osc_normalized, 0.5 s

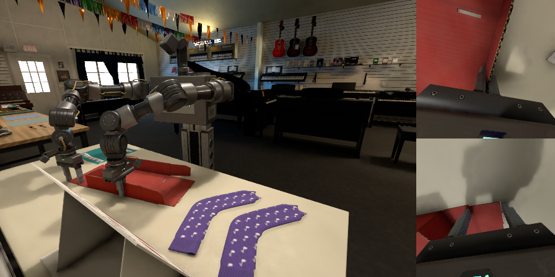R 599 -288 814, 1 4 -100, 3 -100 -4, 69. L 605 9 818, 0 0 -100, 100 3 0, 3. Base. Camera 1098 591 1254, -88 -37 -30, -38 92 -2

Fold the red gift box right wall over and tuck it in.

[-0.009, 0.001, 0.003, 0.000, 0.000, 0.000, -0.25, 0.000, 0.000, 0.000, 0.000, 0.000, 0.000, 0.91, 0.000, 0.000, 0.000]
